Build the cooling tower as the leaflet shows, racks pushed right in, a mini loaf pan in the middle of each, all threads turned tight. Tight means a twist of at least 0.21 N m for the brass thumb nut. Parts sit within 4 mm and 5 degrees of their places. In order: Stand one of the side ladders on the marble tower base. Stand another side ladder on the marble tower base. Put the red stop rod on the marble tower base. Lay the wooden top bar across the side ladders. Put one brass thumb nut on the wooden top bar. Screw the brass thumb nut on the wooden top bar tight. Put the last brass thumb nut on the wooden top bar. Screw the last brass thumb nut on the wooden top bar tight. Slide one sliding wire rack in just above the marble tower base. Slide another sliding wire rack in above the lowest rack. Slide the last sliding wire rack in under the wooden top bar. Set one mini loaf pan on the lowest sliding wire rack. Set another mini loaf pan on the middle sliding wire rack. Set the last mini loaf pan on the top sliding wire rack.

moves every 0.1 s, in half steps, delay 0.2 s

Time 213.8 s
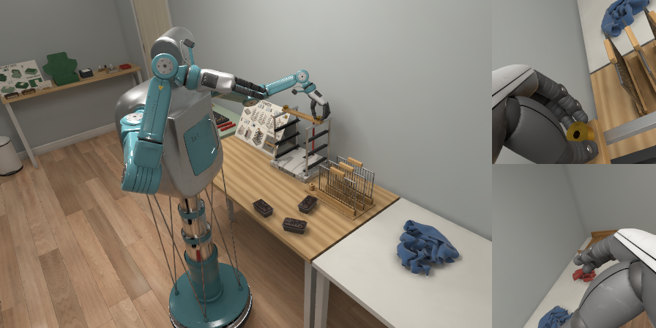C532 R493581480563549560569499428096t515488623i521606624m504606625e422619436 L578687654499600500422499563021t517471624i524437625m507434625e491656668

L504500501500558500500t499501500i500498500m500498500
L502498500498504500500t499501499i500498500m500497500
L502500498498454500500t499501499i500498500
L498500500500428500500t498500499
L498498500500410500500t499500500e430550537
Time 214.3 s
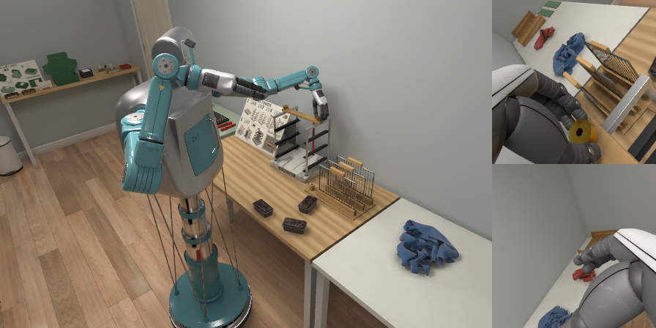C532 R494581480563549560569499428096t515488623i521606624m504606625e422619436 L579687655500600500452499587027t518475624i524434625m507432625e504646661

L500498498498394500500
L501500496498388498500
L501500496498388498500i500499500
L502498498500388498500e502534469
L500500498500386500500
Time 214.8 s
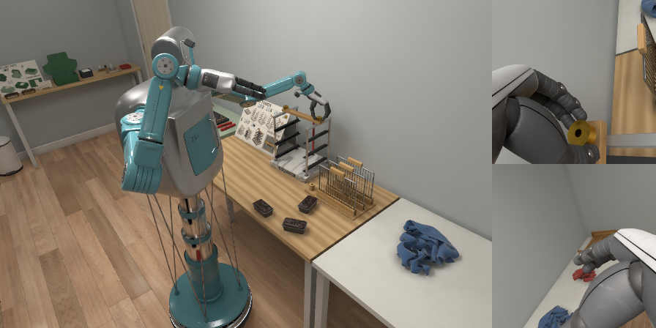C532 R493581480563549560569499428096t515488623i521606624m504606625e422619436 L578687655499600501401499517028t517475624i524433625m507431625e488658670

L502500498500386500500t499500500m500499500
L502500500500386500500
L500500500500386502500i500499500
L500500498500386502500t499497500i500502500m500503500
L502498498500386502500t499500500i500504500m500505500
